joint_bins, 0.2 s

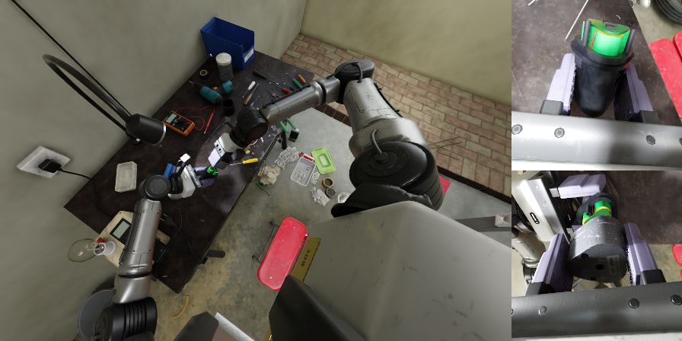R joints 41 67 -62 130 69 -39 85, 417 -194 151, 35 66 -67, -31 -59 -75, 51. L joints 52 9 -71 79 98 -65 114, 450 -133 87, -38 -71 -59, -88 47 0, 39. Torso joints 348. Camera 189 -48 681, 19 -31 -93, -86 -51 0

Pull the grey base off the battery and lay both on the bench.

130 124 127 128 122 117 133 111 131 127 125 126 124 126 131 1 128
